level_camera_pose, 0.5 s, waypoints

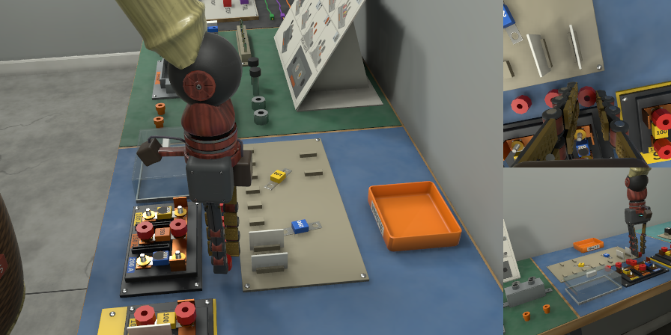R -64 533 555, -1 100 0, -9 0 -100, 23. Camera 583, -2 57 82, 100 4 0
R484633389499600500491500400023

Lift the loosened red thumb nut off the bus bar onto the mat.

R484635389500600500491500400019
